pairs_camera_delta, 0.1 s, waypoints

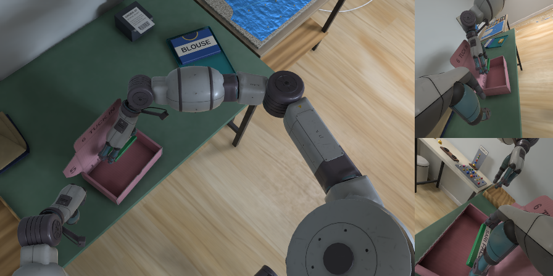R -299 26 1469, -19 33 92, -58 72 -38, 113, tips 21 -12 152, 29 121 156, 6 121 154. L -394 218 1297, -11 39 91, -19 89 -41, 13, tips 21 -35 153, 23 -82 155, 8 -54 93. Base. Camera 1509, 11 -39 -91

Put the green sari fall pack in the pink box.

R: position x=-21 y=+39 z=+41 rotation rx=-0.4 ry=+0.3 rz=+0.7 grip=-14 thumb thumb_x=+1 thumb_y=+32 thumb_z=+5 index index_x=+0 index_y=-17 index_z=+3 middle middle_x=+0 middle_y=-13 middle_z=+0 | L: position x=+0 y=+0 z=+2 rotation rx=-0.1 ry=-0.2 rz=+0.4 grip=-1 thumb thumb_x=+0 thumb_y=+0 thumb_z=+0 index index_x=+0 index_y=+2 index_z=+0 middle middle_x=+0 middle_y=+0 middle_z=+0 | base forward=+0 left=+0 turn_left=+0.0
